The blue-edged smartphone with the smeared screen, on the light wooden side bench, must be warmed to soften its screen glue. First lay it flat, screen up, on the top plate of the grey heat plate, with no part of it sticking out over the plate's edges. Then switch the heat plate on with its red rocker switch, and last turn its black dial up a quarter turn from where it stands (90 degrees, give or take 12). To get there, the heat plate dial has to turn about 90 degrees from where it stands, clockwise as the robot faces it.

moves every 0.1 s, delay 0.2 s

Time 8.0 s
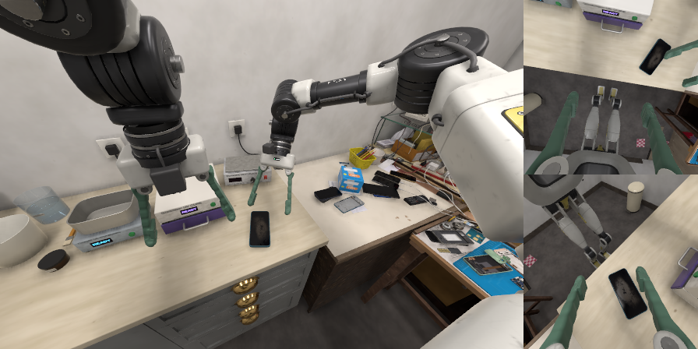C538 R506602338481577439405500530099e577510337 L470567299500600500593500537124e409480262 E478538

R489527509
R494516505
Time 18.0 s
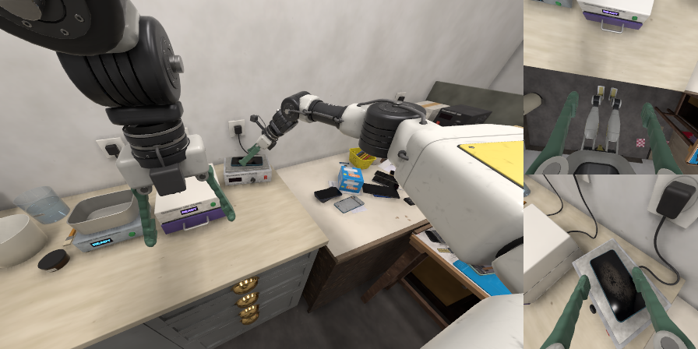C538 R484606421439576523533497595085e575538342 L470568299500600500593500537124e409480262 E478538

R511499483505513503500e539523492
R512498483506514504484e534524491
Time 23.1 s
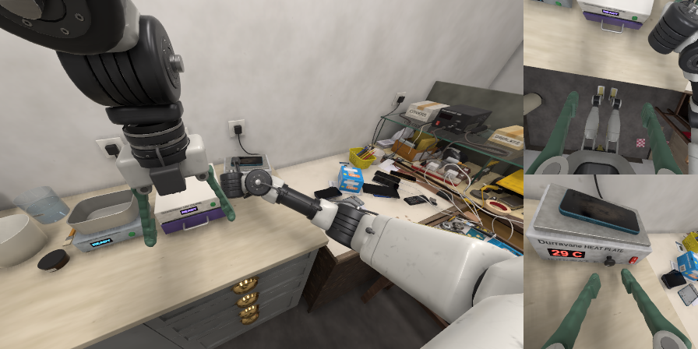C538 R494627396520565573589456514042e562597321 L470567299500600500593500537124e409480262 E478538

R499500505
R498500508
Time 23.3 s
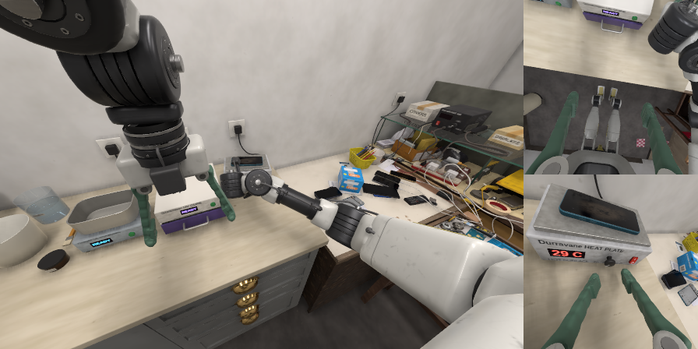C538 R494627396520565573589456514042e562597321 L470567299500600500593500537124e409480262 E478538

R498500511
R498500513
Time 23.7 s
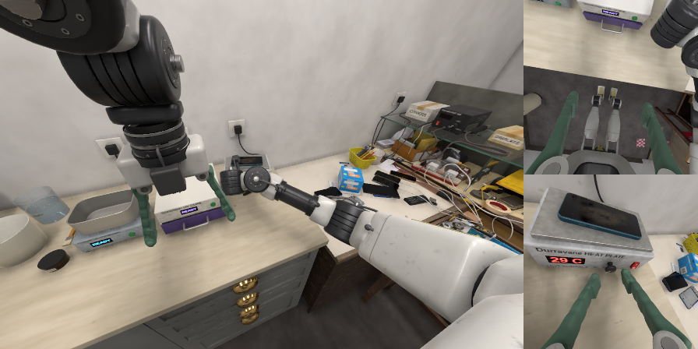C538 R493627400521565573589456514042e561595322 L470567299500600500593500537124e409480262 E478538

R499501506
hold
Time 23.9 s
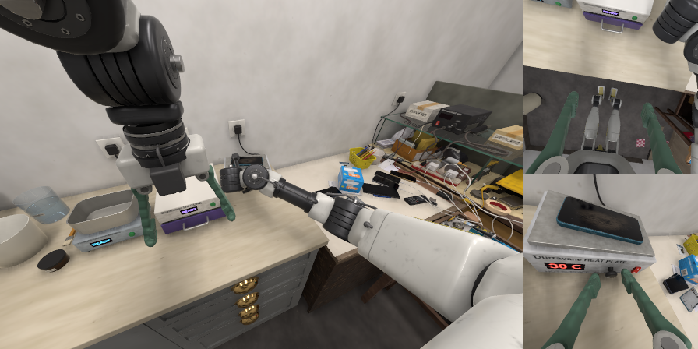C538 R492627402521565573589456514042e560593323 L470567299500600500593500537124e409480262 E478538

hold
R500499500500500500471
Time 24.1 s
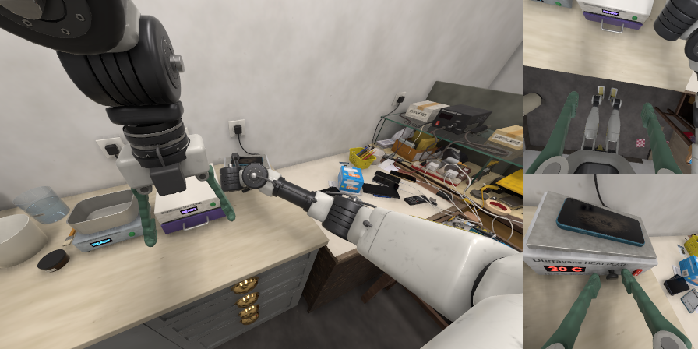C538 R492627403521565573589456514042e559593324 L470567299500600500593500537124e409480262 E478538

hold
hold
hold
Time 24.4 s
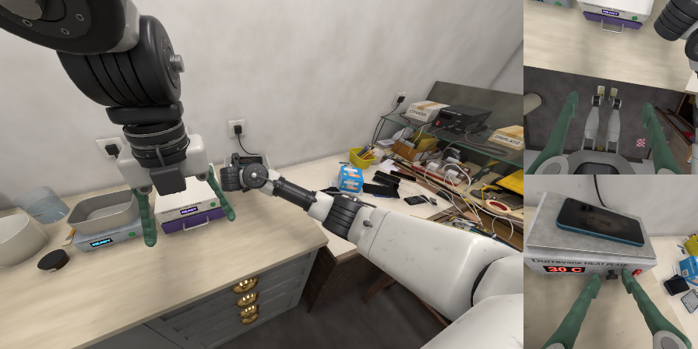C538 R492627403521565573589456514042e559593324 L470567299500600500593500537124e409480262 E478538

hold
hold
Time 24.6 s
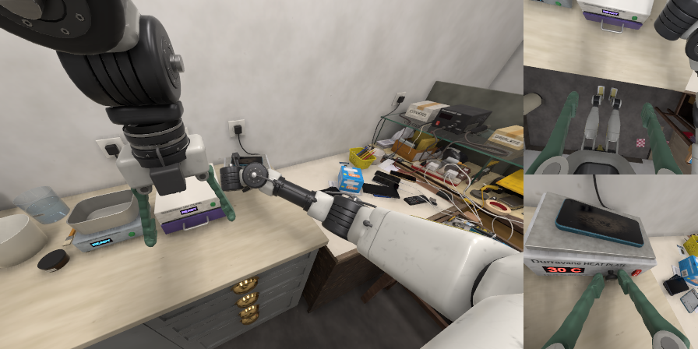C538 R493627404521565573589456513023e559592324 L470567299500600500593500537124e409480262 E478538

R497501499
hold
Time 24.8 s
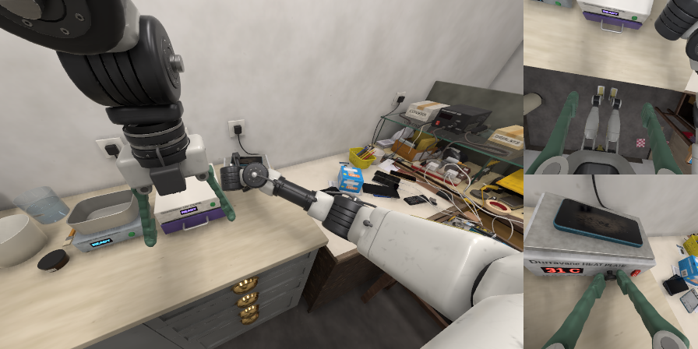C538 R493627404521565573589456514023e559592324 L470567299500600500593500537124e408480262 E478538

hold
R497501499499500503500
R497502499499500506500
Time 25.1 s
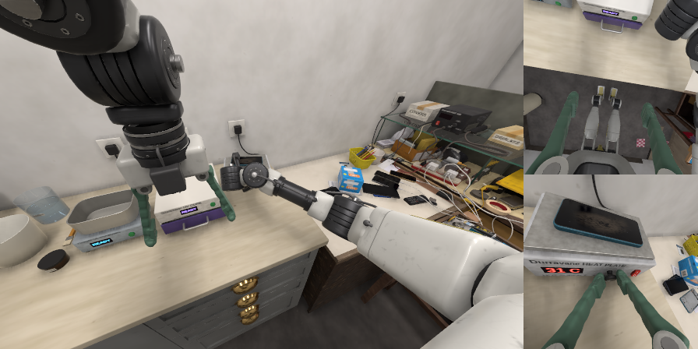C538 R493627404521565573589456514023e559592324 L470567299500600500593500537124e408480262 E478538

R496502499498499511500
R496502498497499516500
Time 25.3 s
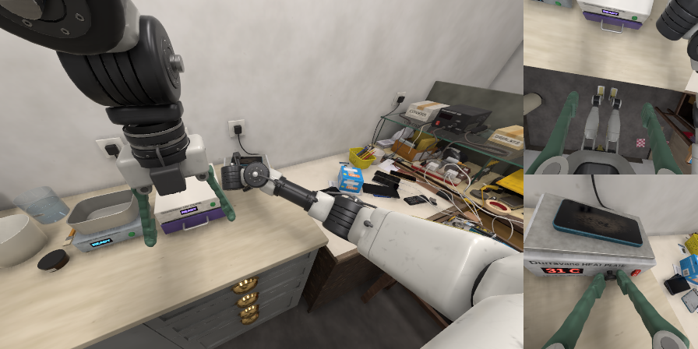C538 R493627404519566572590459514023e559593324 L470567299500600500593500537124e409480262 E478538

R495502498497499520500
R495502498497499521500e516524481
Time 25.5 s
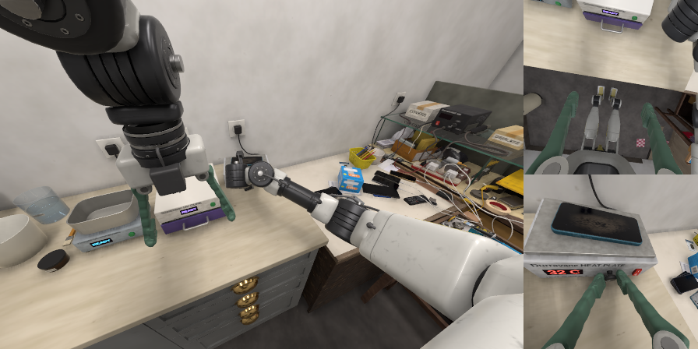C538 R493627404513569572593467514023e562595323 L470567299500600500593500537124e409480262 E478538

R495501498497499522500
R495501498496500522500
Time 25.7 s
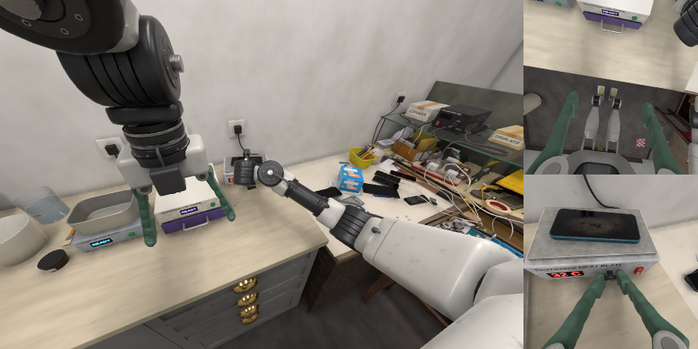C538 R492627404502571570597483515023e565599320 L470567299500600500593500537124e408480262 E478538

R495501498496500522500
R495501498497500522500
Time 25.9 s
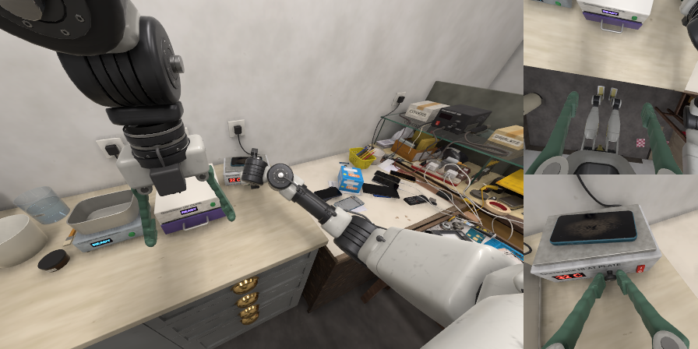C538 R492627404490572568599499515023e568605315 L470568299500600500593500537124e408480262 E478538

R495501499497500522500
R495500499496500522500
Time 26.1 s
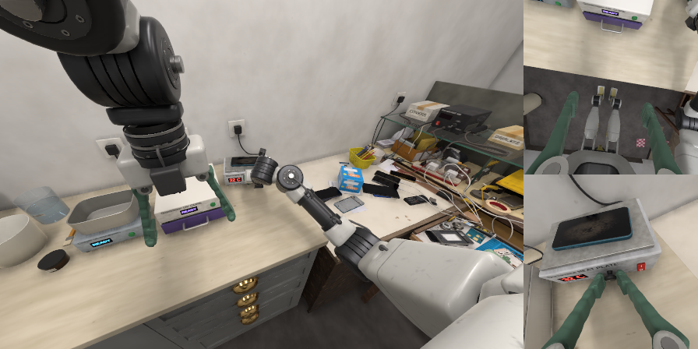C538 R492627404477572566597516515023e568610309 L470568299500600500593500537124e408480262 E478538

R495500499496500522500e483517473
R495500499496501522500e483514476
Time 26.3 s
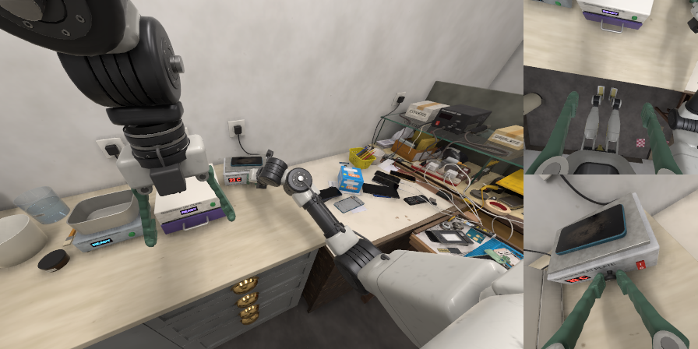C538 R491627404465568564593533515023e567615304 L470568300500600500593500537124e408480262 E478538

R496500499496501521500e486510480
R496500499496501521500e488507484
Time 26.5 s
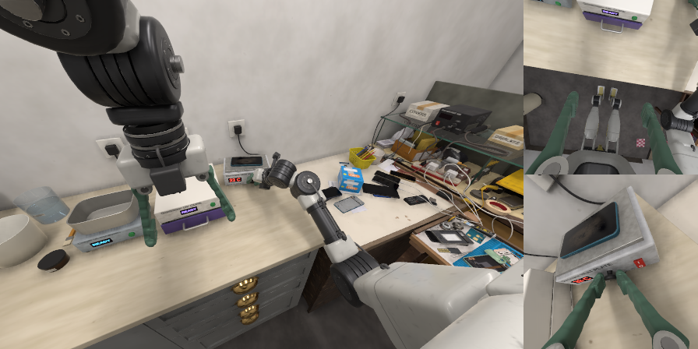C538 R491627403454563562586548514023e564619298 L470568299500600500593500537124e408480262 E478538

R496500499496500522500e490506487
R496500499496500522500e492505489
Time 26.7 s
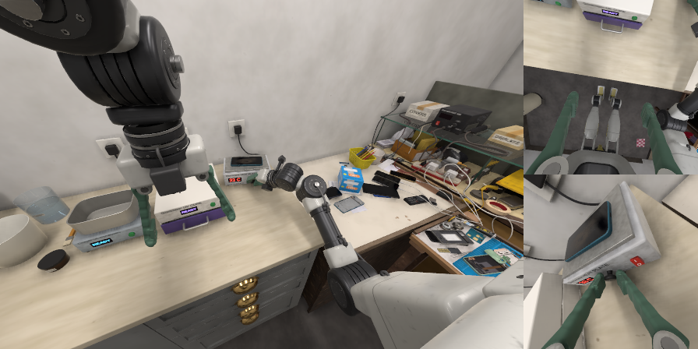C538 R491627403445557561577562513023e561621293 L470568300500600500593500537124e408480262 E478538

R497499499496500520500e494503491
R497499499496500517500
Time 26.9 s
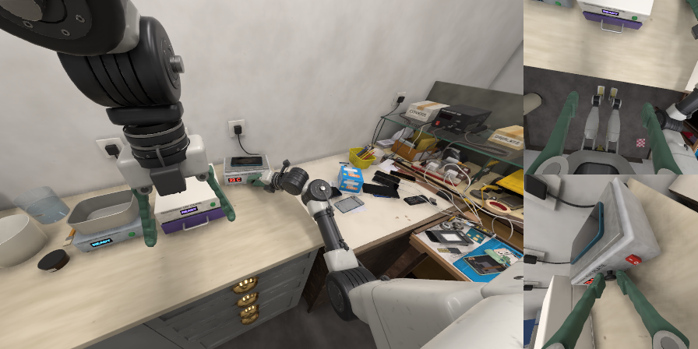C538 R490627403435548560566575511023e559622291 L470568299500600500593500537124e408480262 E478538

R497500499497501512500
R497500499498501508500
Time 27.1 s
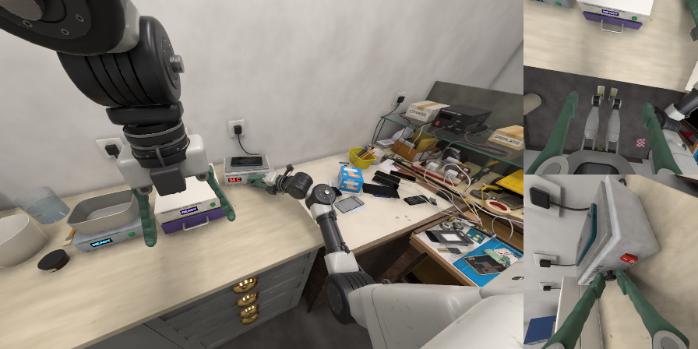C538 R490627403429539558554584510023e558623289 L470568299500600500593500537124e408480262 E478538

hold
R497500499499500501514
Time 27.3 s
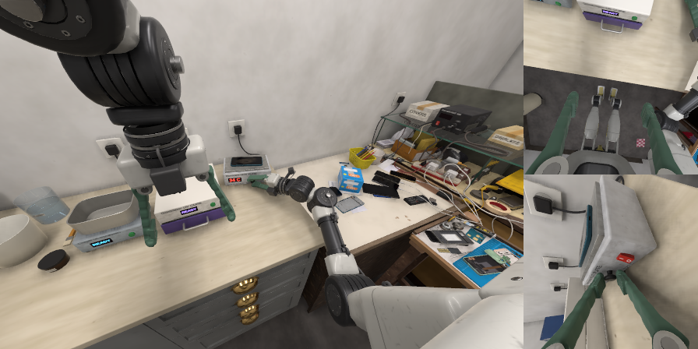C538 R490626403426534558547588508023e558624287 L470568300500600500593500537124e408480262 E478538

hold
hold
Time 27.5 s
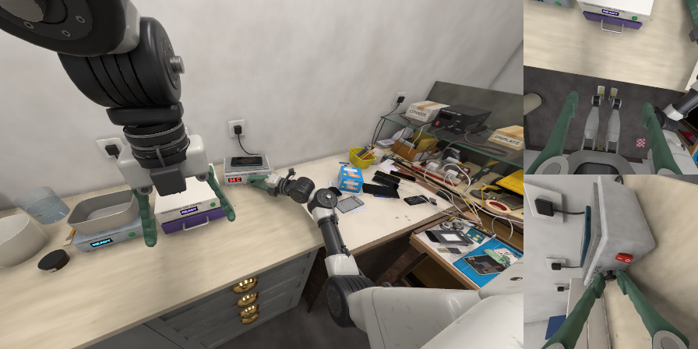C538 R490626403426533558545589508023e558624287 L470568299500600500593500537124e409480262 E478538

hold
hold
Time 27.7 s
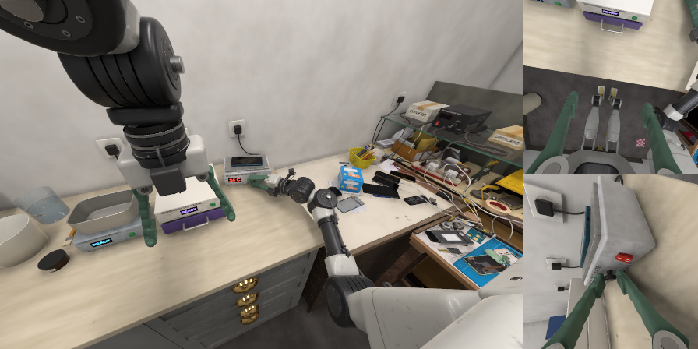C538 R490626403425532558545589508026e557624287 L470568299500600500593500537124e408480262 E478538

hold
hold
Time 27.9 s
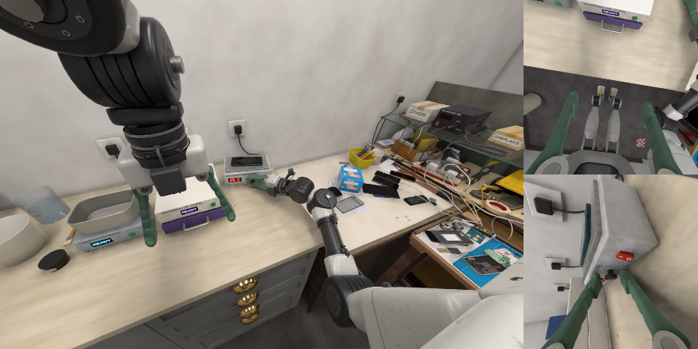C538 R490626403426533558545589507037e557624287 L470568300500600500593500537124e409480262 E478538

hold
hold
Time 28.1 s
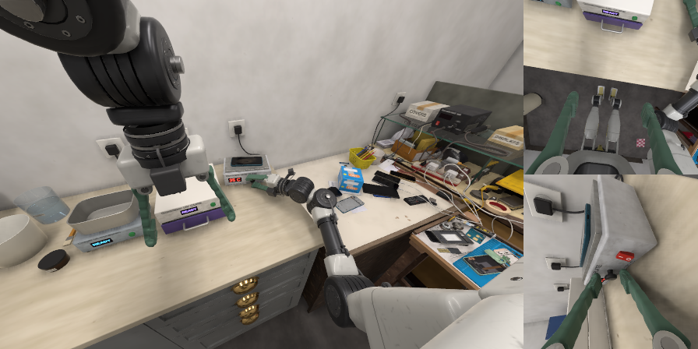C538 R489626403426533558545589507037e557624287 L470568299500600500593500537124e409480262 E478538

R501500498
R502500494500500500504
R502497487500501500500
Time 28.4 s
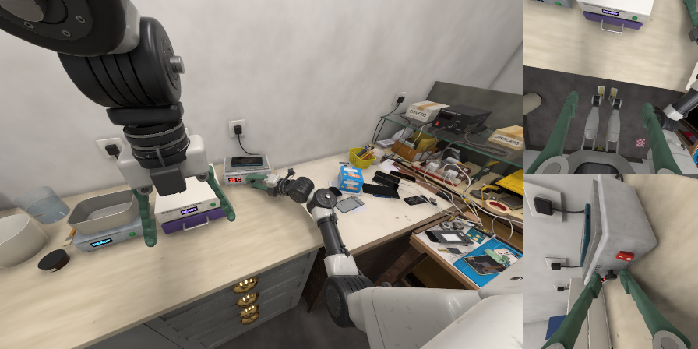C538 R490626403426533558545589507037e557624287 L470568300500600500593500537124e409480262 E478538

R503492481501502499516
R503482475503504498500e492510473
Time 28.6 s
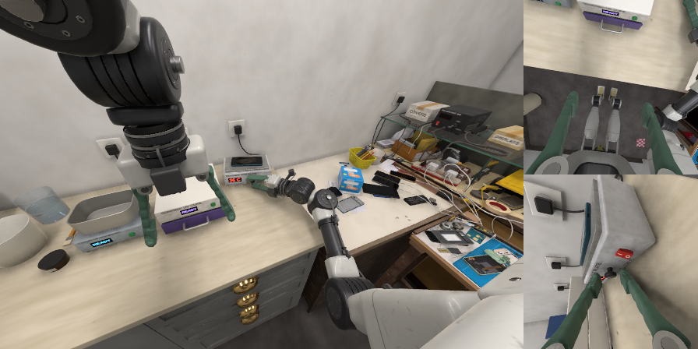C538 R490626401426533558545589507037e558624286 L470568299500600500593500537124e409480262 E478538

R504475471504506497517e495511468
R505471472505507496500e502510470
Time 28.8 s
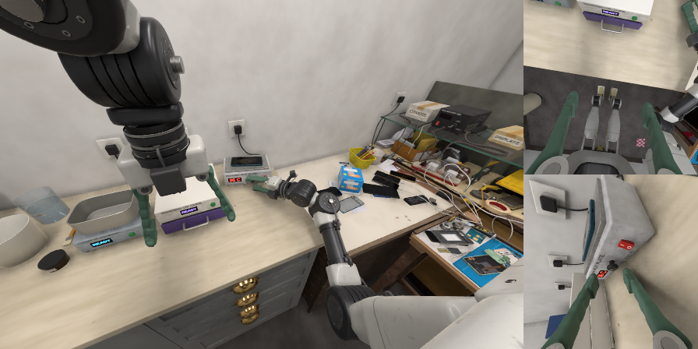C538 R491624396427533560546588507052e557626282 L470568299500600500593500537124e409480262 E478538

R505471475505507497510e510509476
R502479482504505498500e508506483
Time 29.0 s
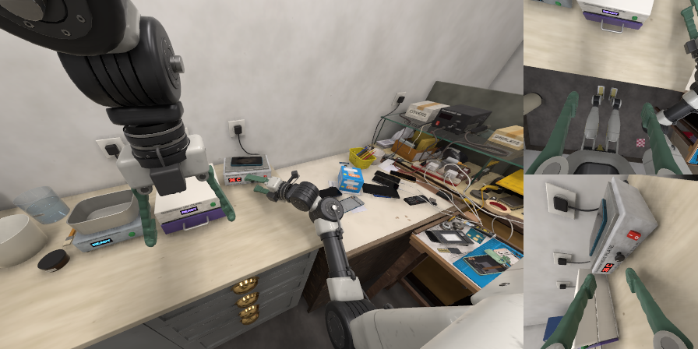C538 R492618390432533565549587508065e556628275 L470568300500600500593500537124e409480262 E478538

R501489490502503499500e502503489
R500495496501502499500
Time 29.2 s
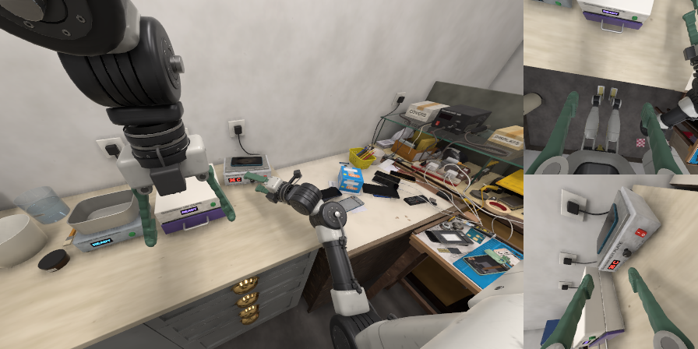C538 R493612385436532569552585508070e558630270 L470568300500600500593500537124e409480262 E478538

R500497498
hold
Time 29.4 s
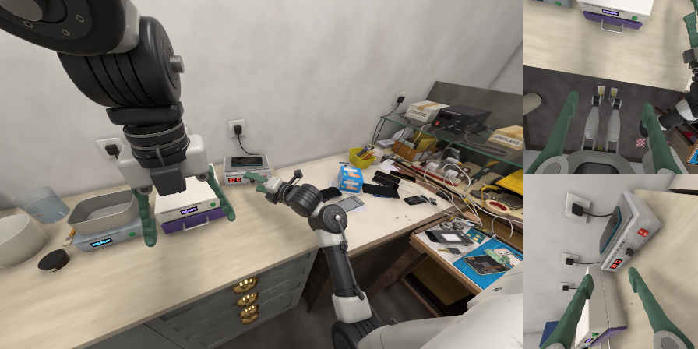C538 R493610383437532571552585508070e558631267 L470568300500600500593500537124e409480262 E478538

hold
hold
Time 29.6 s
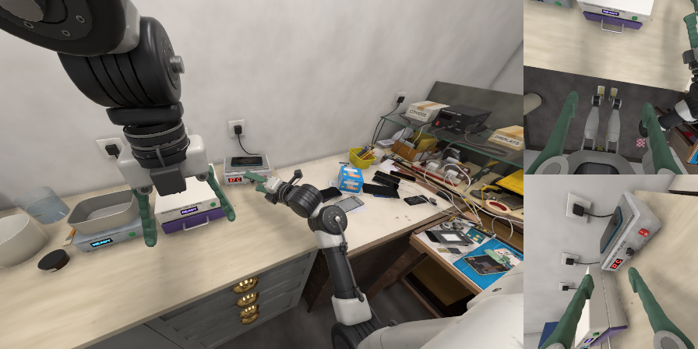C538 R493609383438532571553584508070e558631267 L470568299500600500593500537124e409480262 E478538

hold
hold
hold
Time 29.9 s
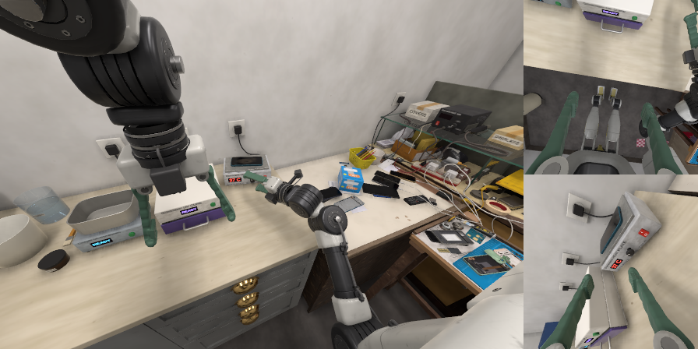C538 R493609383438532571553585508070e558631267 L470568299500600500593500537124e409480262 E478538

hold
hold
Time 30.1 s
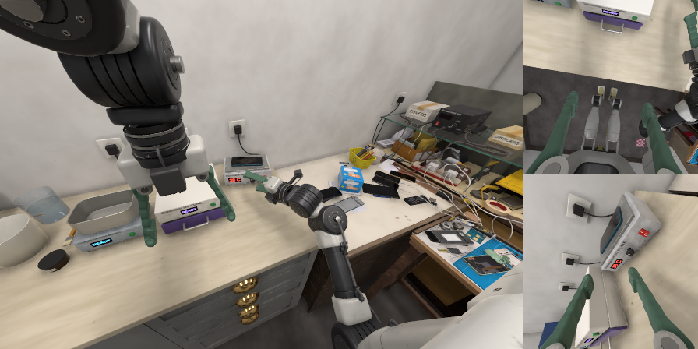C538 R493609383438532571553585508070e558631267 L470568299500600500593500537124e409480262 E478538

hold
hold
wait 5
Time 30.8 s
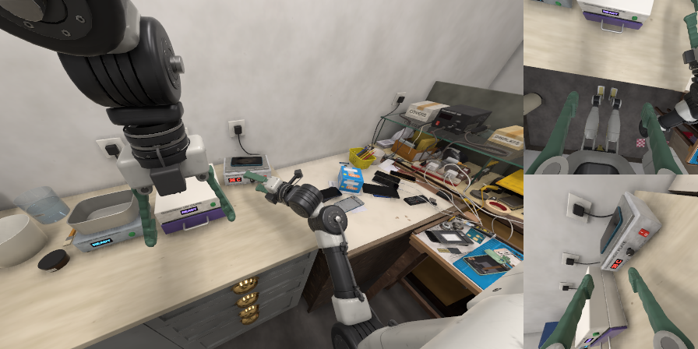C538 R493609383438532571553585508070e558631267 L470568299500600500593500537124e409480262 E478538

hold
hold
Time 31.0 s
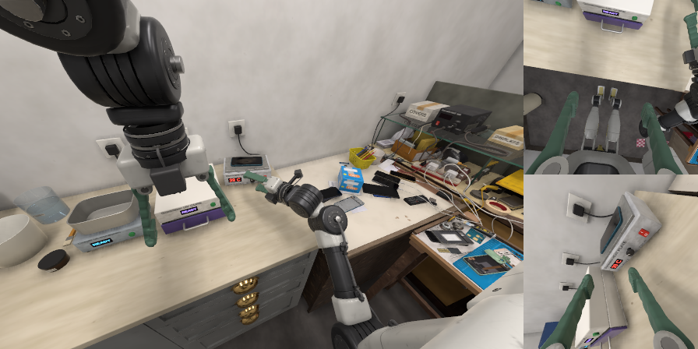C538 R493609383438532571553585508070e558631267 L470568299500600500593500537124e409480262 E478538

done
